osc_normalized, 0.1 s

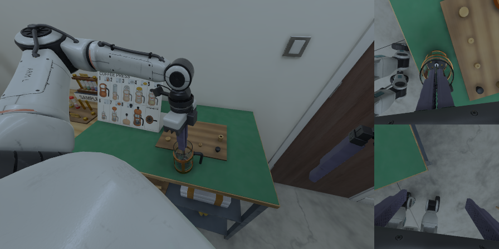R 422 -128 235, 0 0 -100, 0 -100 0, 128. L 347 273 135, 0 0 -100, 95 30 0, 4. Base. Head 42 40. Camera 133 57 493, 57 51 -64, 67 -74 0

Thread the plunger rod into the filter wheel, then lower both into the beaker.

[0.000, 0.000, 0.000, 0.000, 0.000, 0.000, -1.00, 0.000, -0.001, -0.031, 0.005, 0.002, -0.020, 1.00, 0.000, 0.000, 0.000, 0.000, 0.000]
